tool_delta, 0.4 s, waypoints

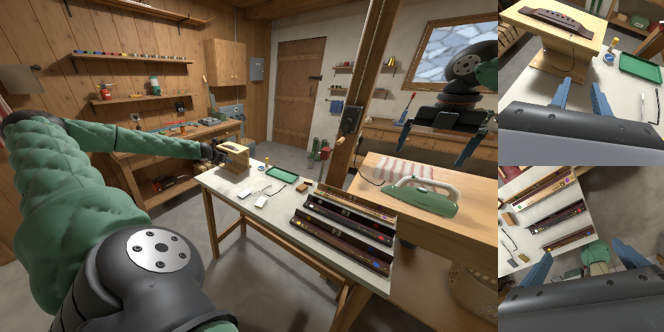R 490 192 419, 0 100 0, 64 0 -77, 110. L -134 448 892, 42 57 70, 86 0 -52, 37. Camera 1450, 0 48 88, 100 0 0

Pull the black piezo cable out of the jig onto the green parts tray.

R500501500500500500500 L486481561506521496500
